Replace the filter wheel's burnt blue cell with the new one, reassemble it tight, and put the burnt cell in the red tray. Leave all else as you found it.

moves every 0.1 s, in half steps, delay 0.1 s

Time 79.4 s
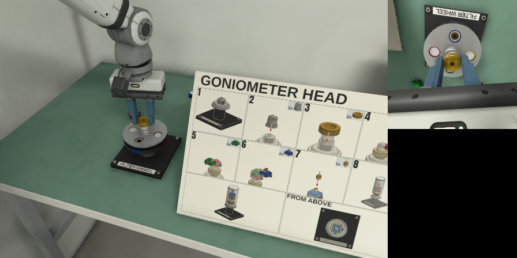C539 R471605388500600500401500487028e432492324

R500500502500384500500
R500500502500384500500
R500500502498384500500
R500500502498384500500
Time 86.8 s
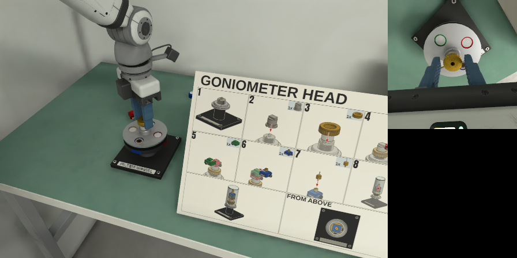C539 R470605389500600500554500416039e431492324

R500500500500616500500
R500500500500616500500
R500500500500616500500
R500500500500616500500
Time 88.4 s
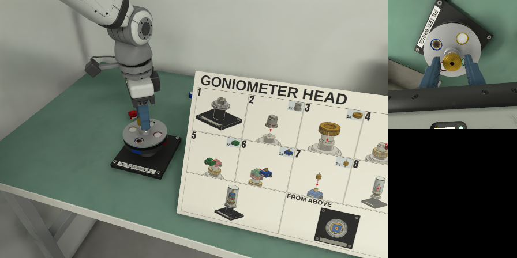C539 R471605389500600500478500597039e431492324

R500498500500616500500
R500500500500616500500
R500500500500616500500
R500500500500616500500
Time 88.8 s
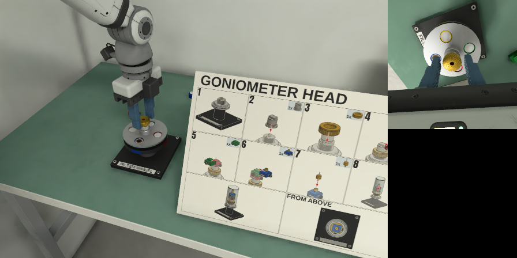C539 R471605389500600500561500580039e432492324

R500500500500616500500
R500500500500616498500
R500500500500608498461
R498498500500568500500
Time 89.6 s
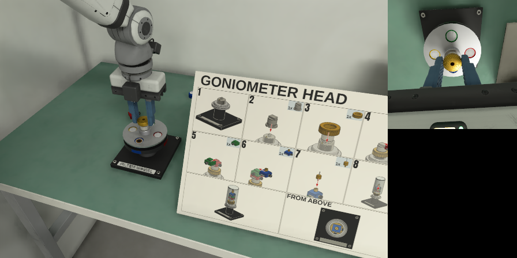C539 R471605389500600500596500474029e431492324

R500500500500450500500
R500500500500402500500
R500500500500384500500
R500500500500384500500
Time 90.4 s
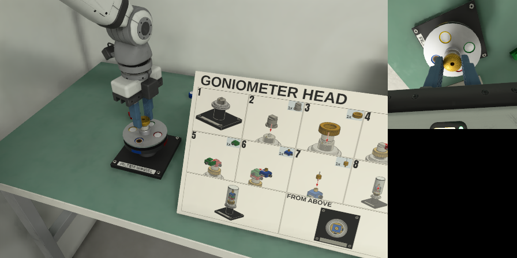C539 R470605389500600500547500588029e431491324

R500498500500384500500
R500498500500384500500
R500498500500384500500
R500498500500384500500
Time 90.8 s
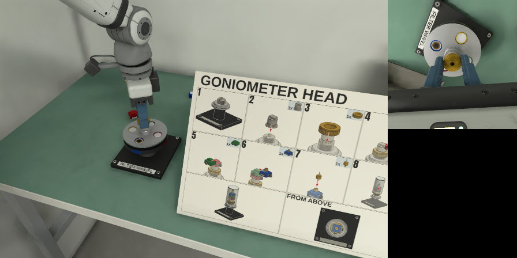C539 R470605388500600501462500593029e431491324

R500498500498384500500
R500498502498384500500
R500498502500382500500
R500498502500382500500
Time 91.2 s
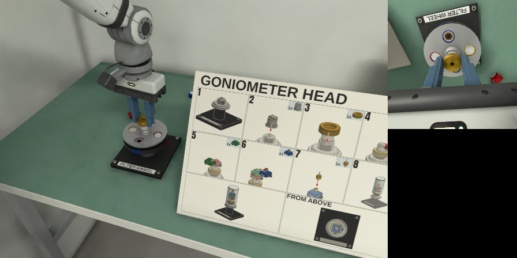C539 R470605388500600500405500530029e431491324

R500498502500384500500
R500498502500384500500
R500498502500384500500
R498498502500384500500
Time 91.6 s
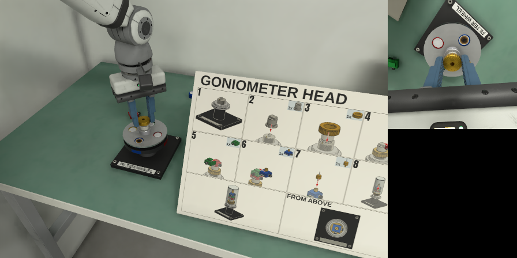C539 R471604388500600500416500446029e431492324

R498498502500384500500
R498498502500384502500
R498498502500382502500
R498498500500382500500
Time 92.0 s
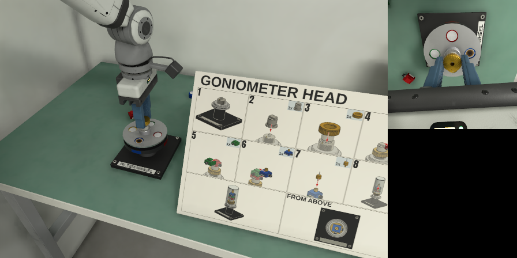C539 R471604388500600500499500400029e431491324

R498498500500384500500
R498498500500392500514
R498498500500432500510
R498498500498484500500
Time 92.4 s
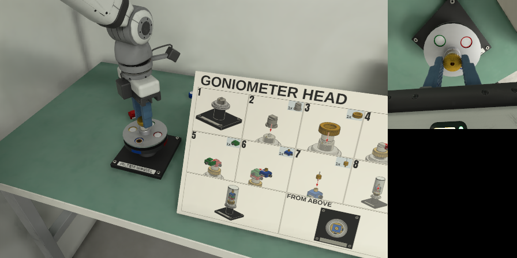C539 R471604389500600501563500423034e431491324

R500500498498546500500
R500502498500592500500
R500500498500612500500
R500500500500616500500
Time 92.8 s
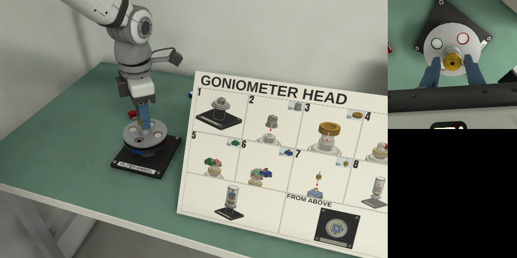C539 R470604388500600500516500401039e431491324

R500500500500616500500
R500500500500616500500
R500498500500616498500
R500500500500616498500
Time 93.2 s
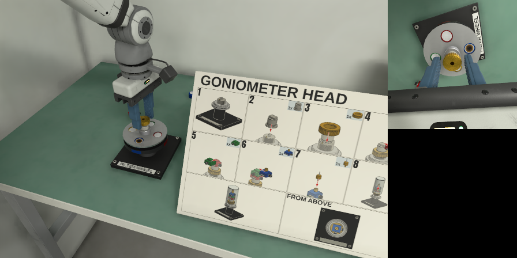C539 R471604388500600500443500418039e431492324

R500500500500616500500
R500500500500616500500
R500500500500616500500
R500500500500616500500
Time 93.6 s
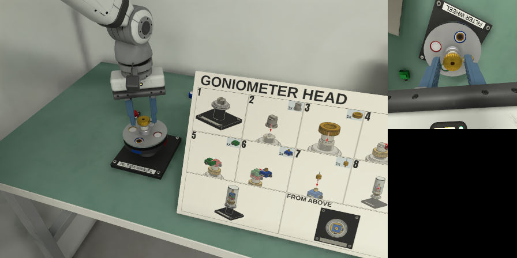C539 R471604389500600500400500492039e431492324

R500498498500618500500
R500498500500616500500
R500500500500616500500
R500500500500616500500
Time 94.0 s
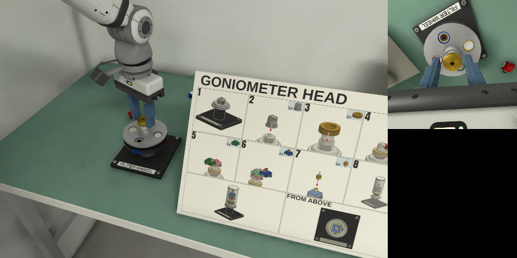C539 R471604388500600500430500571039e431491324

R500500500500616498500
R498500500500616498500
R498500500500616500500
R500498500500616500500
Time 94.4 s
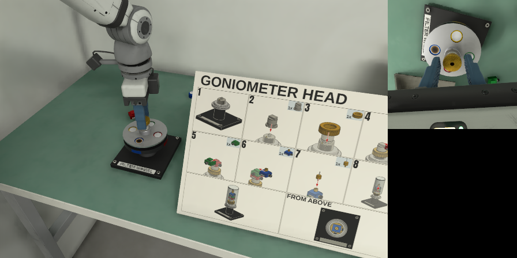C539 R470604389500600500510500599039e431492324

R502498500500616500500
R500500500500616498500
R500500498500616498500
R500500500500616500500
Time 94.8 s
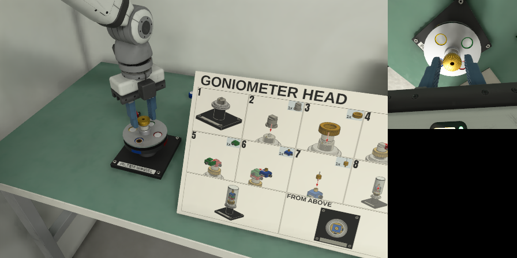C539 R470604388500600499589500547039e431492324

R500500500502616500500
R500500500500608498461
R500498498500568498500
R500500500500524500500
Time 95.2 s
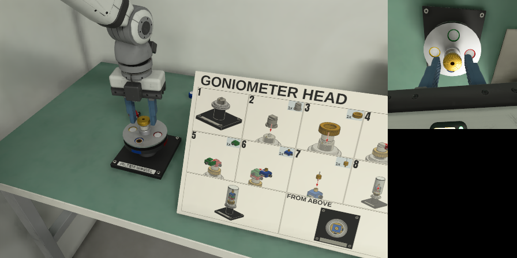C539 R470604388500600500597500476034e431491324

R500500500
hold
hold
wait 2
R500500500500452500500
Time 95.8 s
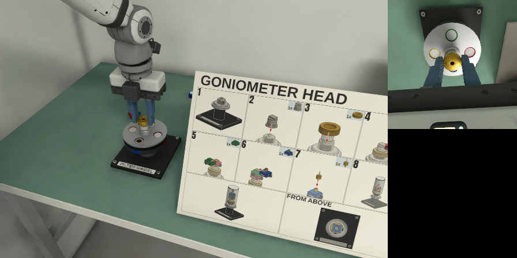C539 R471604388500600500597500474029e431491324

R500500500500402500500
R500500500500384502500
R500500500500384502500
R500500500500384502500
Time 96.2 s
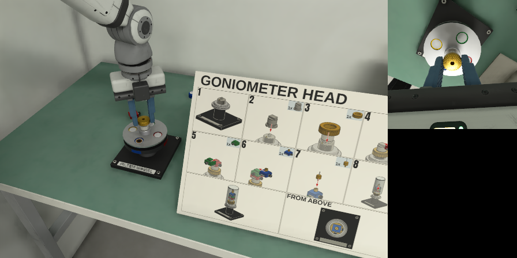C539 R471604388500600500591500542029e431491324

R500500500500384502500
R498500500500384502500
R498500500500384502500
R498500500498384500500
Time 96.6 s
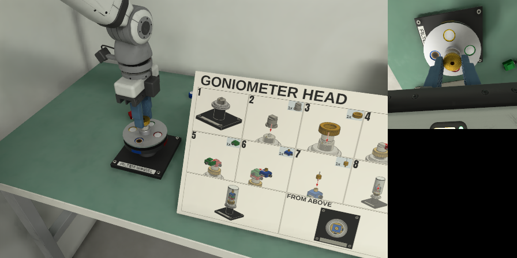C539 R471604388500600500526499596029e431491324

R498500500498384500500
R498500500498384502500
R498500500498384502500
R498500500498384500500
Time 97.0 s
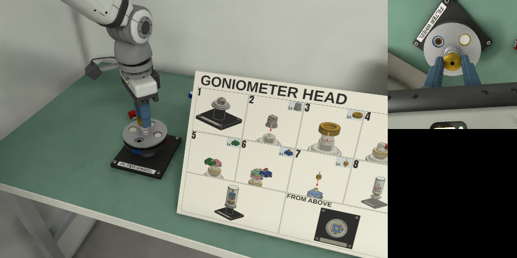C539 R471604388500600500434500575029e431491324

R498500500498384500500
R500500500498384500500
R500500500500384500500
R500500500500384500500
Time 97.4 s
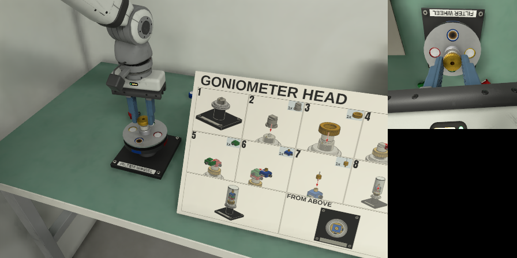C539 R471604388500600500400500509029e431491324

R500500500500382500500
R500500500500382500500
R500500500500384500500
R500498500500384500500
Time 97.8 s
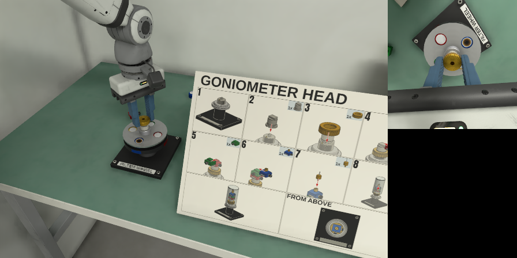C539 R471604389500600500430500428029e431491324

R500498498500384500500
R500500500500384500500
R500500500500384500500
R500498500500384500500
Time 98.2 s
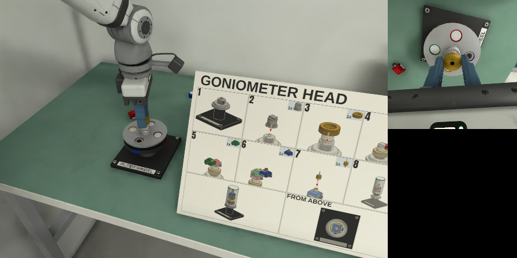C539 R471604388500600500510500401029e431491324

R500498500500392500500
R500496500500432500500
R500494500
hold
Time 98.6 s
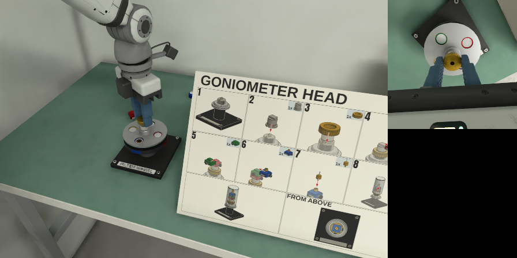C539 R471604388500600500567500426029e431491324

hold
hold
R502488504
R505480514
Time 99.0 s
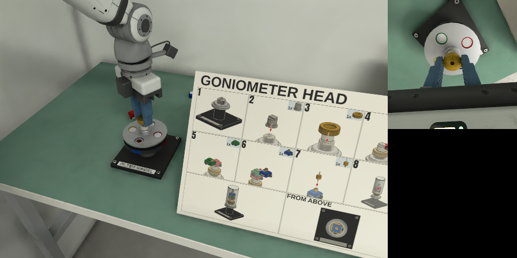C539 R471603389500600500567500425029e431491324

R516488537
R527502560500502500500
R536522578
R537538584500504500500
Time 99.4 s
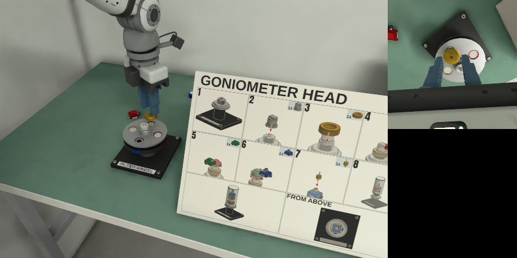C539 R475602398500600500566500425030e433494328

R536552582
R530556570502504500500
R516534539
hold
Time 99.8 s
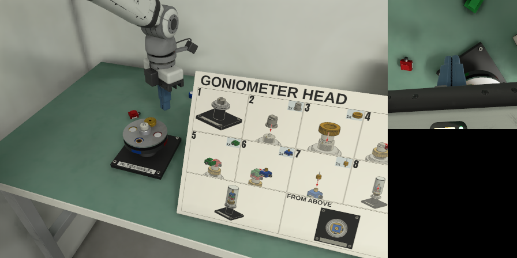C539 R482612414500600500564500423000e441508343

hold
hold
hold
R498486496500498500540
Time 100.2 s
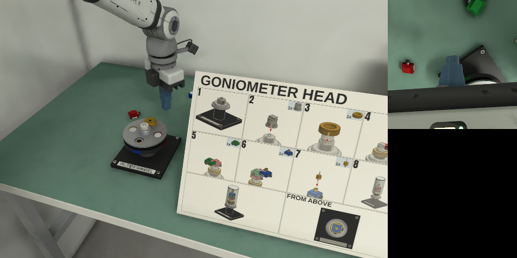C539 R482612415500600500564500423000e442509344

R495470488500496500540
R484460465500494500540
R475458443500492500539
R468468430500492500500
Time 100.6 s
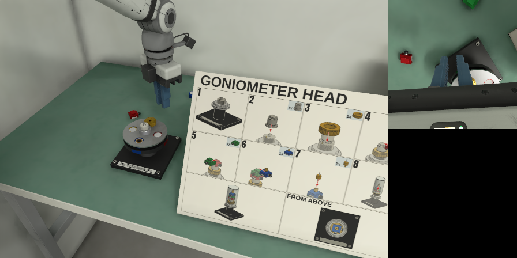C539 R479606410500600500567500425018e439505340

R468486430500492500500
R477506449
R488514469498496500500
R495512486
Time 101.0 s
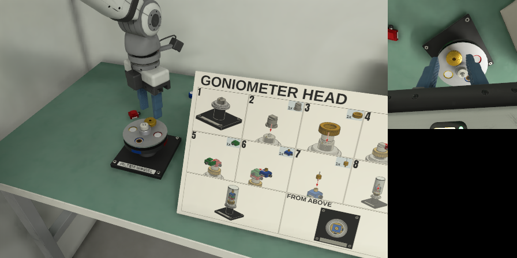C539 R474604397500600501570500429044e434495330

hold
hold
hold
R500512502
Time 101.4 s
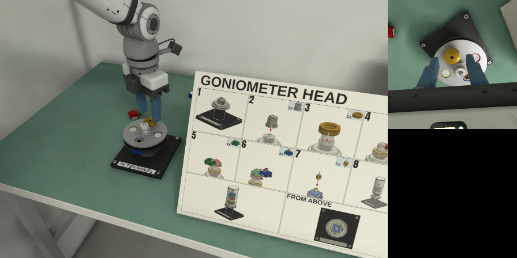C539 R473605396500600500571500429044e434495329

R500522502
R500526502
R500524500
R500514500
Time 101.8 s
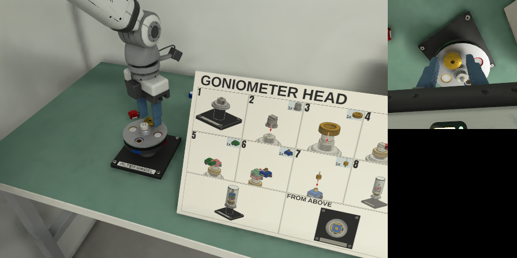C539 R473610396500600500571500429044e435497331

hold
hold
R500500500500500500460
R500500500500500500460
R500500500500500500460
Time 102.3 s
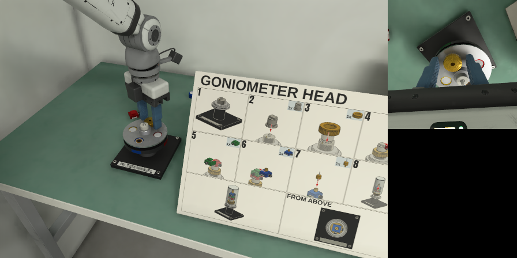C539 R473611396500600500571500429044e435497332

R500498500500500500461
hold
hold
hold
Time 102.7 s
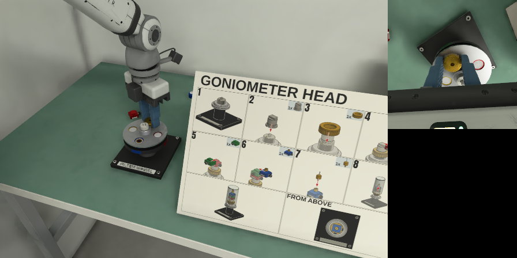C539 R473611396500600500571500429028e435497332

hold
R500488500
R502476502
R509474517500502500500
R516484533500504500500
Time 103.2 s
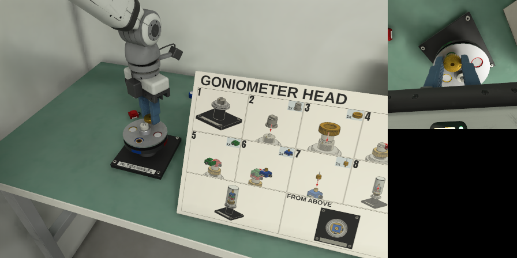C539 R474608397500600500571500429028e435497331

R525504555500506502500
R532522570500508500500
R536542574500508500500
R532554568502508500500
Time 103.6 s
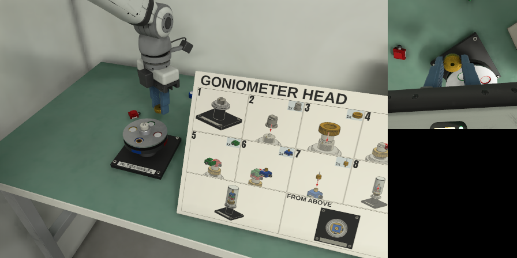C539 R480610410500600499567500426028e439503339

R525564555502508500500
R518570541502506498500
R509560523502506498500
R503544510
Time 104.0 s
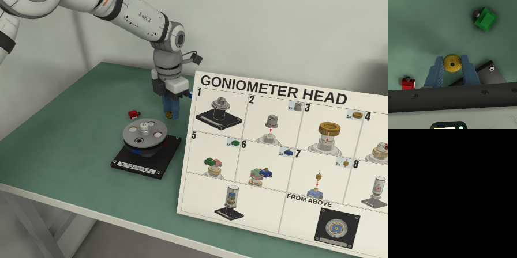C539 R484624421500600500563500422028e445517350

R502528502500502500500
R500520500
hold
hold
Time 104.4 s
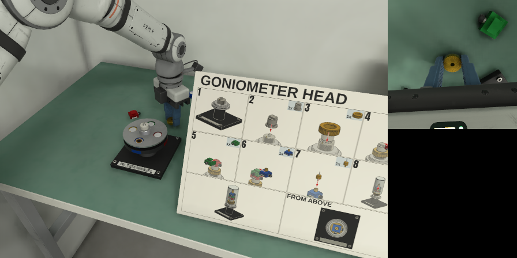C539 R485629421500600500562500421028e446522353

R500498500
hold
hold
hold
R500500498500500500514
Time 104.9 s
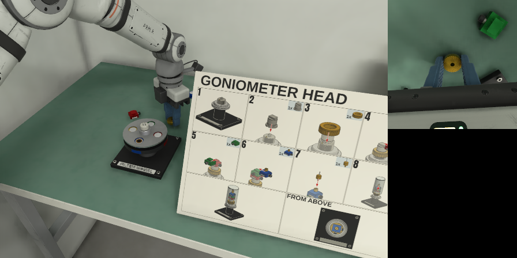C539 R485629421500600500562500421028e446522353

hold
hold
hold
hold
hold
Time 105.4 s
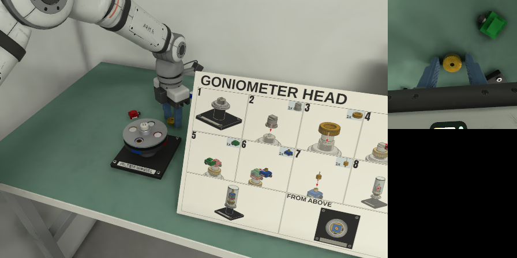C539 R485629421500600500562500421042e447522353

R500488500
R498474500502500498492
R498454496506500492500
R497438488511500487500
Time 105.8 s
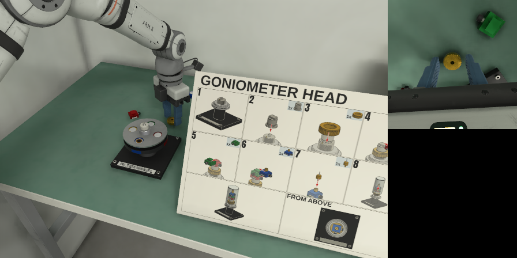C539 R485627421500600500562500421042e446520352

R491426473515502481500
R484422457517502477500
R477428445517502475500
R471438436517502475500
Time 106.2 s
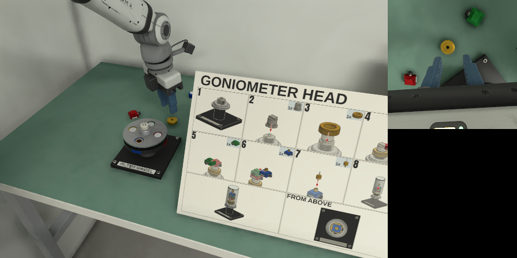C539 R483612416514598511561500421034e438504341

R468450428517502475500
R466460424517502475500
R468472426517502477500
R471484436515502481500
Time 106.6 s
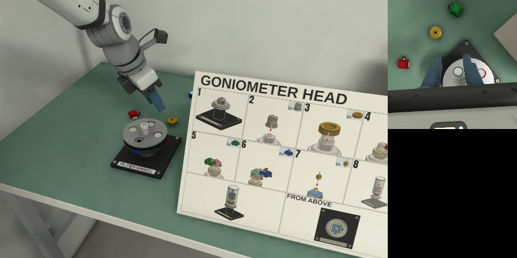C539 R477601400532591524560500420034e425489322

R480498455509502486500
R489508473505500490500
R495510488502500494500
R498504496
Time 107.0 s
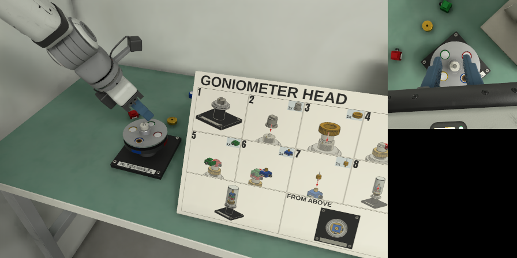C539 R472599390543585531559500419034e419484312

hold
hold
R500514500
R500528500
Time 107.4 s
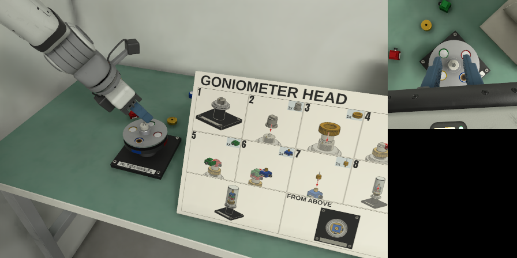C539 R472600390543584532559500419034e419484312

R502534500
R500530500
R500516498
R500506500
